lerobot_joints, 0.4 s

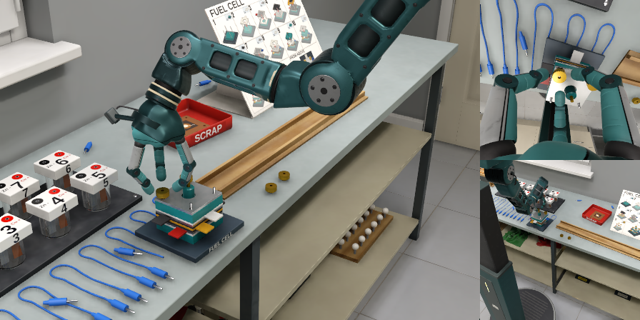R joints -12 23 76 35 -82 115, 517 155 116, 0 -1 -100, -22 -98 1, 40, tips 0 -28 152, 24 14 152, -24 14 152. Torso joints 805. Base. Camera -245 933 744, 53 -70 -48, -80 -60 0
{"j1.pos": -12.0, "j2.pos": 23.4, "j3.pos": 76.0, "j4.pos": 35.4, "j5.pos": -82.3, "j6.pos": 115.2, "grip.pos": 27, "thumb_x.pos": 0.0, "thumb_y.pos": -28.3, "thumb_z.pos": 152.1, "index_x.pos": 24.4, "index_y.pos": 14.1, "index_z.pos": 152.4, "middle_x.pos": -24.1, "middle_y.pos": 13.9, "middle_z.pos": 152.1, "t1.pos": 804.9, "forward.pos": 0.0, "left.pos": 0.0, "turn_left.pos": 0.0}

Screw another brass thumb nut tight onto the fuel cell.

{"j1.pos": -12.1, "j2.pos": 35.9, "j3.pos": 54.2, "j4.pos": 36.2, "j5.pos": -106.0, "j6.pos": 68.5, "grip.pos": 27, "thumb_x.pos": 0.0, "thumb_y.pos": -28.1, "thumb_z.pos": 151.7, "index_x.pos": 24.0, "index_y.pos": 13.8, "index_z.pos": 151.9, "middle_x.pos": -24.5, "middle_y.pos": 14.1, "middle_z.pos": 151.8, "t1.pos": 804.9, "forward.pos": -0.1, "left.pos": 0.0, "turn_left.pos": 0.0}
